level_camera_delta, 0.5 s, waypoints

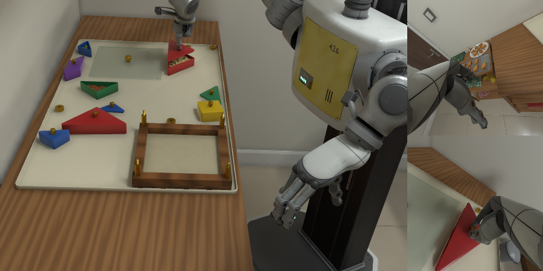R -42 727 1614, -3 100 1, 6 -1 100, 1, tips 17 38 134, 17 63 135, 7 49 67, -11 46 60. L 220 576 630, 0 100 0, 90 0 43, 104, tips 9 10 133, 25 -112 135, 6 -113 135, -11 -113 131. Base. Camera 810, 3 57 82, 100 -6 0

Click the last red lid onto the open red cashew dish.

R502511498499501501499t499514495i502487495m500500500r500499501 L500500500 B500500500
